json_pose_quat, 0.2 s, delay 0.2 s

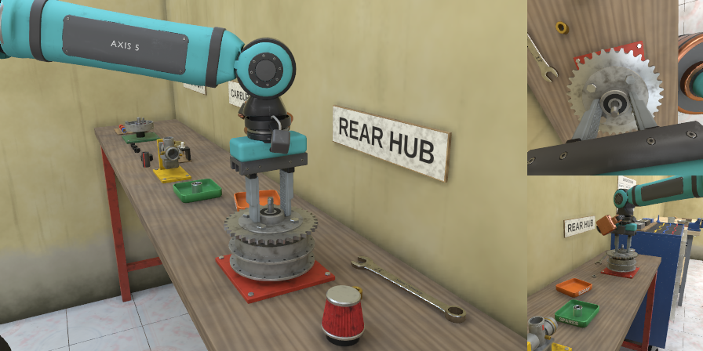R 613 -167 107, 0 0 -100, -99 -15 0, 44. Camera 421 -840 385, 25 92 -30, 96 -27 -3
{"arm": {"position": [0.613, -0.167, 0.107], "rotation": [0.002, -0.758, 0.652, 0.001], "gripper": 0.044}}

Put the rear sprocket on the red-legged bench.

{"arm": {"position": [0.610, -0.161, 0.177], "gripper": 0.034}}
